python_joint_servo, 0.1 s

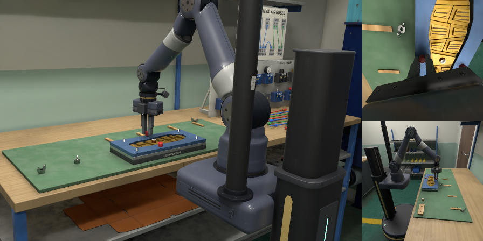R joints -5 39 91 0 50 74, 503 40 75, 0 0 -100, -94 -35 0, 16. Torso joints 522. Base. Camera -616 796 457, 75 -62 -24, -63 -78 4
arm.servo_j([-0.087, 0.684, 1.588, 0.002, 0.871, 1.298])
arm.gripper.move(0.016)
torso.move(0.522)
base.move(0.000, 0.000, 0.000)

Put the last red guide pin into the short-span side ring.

arm.servo_j([-0.088, 0.694, 1.590, 0.000, 0.858, 1.300])
arm.gripper.move(0.008)
